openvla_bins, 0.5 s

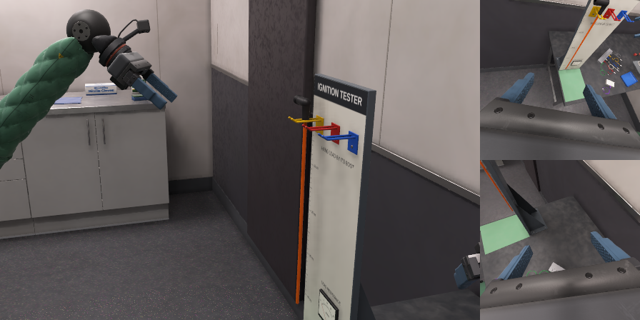R 337 137 615, 18 40 90, 97 -21 -10, 110. L -158 -129 1050, 75 66 10, -9 25 -96, 93. Camera 689, 0 -95 -30

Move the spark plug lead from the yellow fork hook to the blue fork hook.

128 128 128 128 128 128 255 207 118 84 129 94 145 190
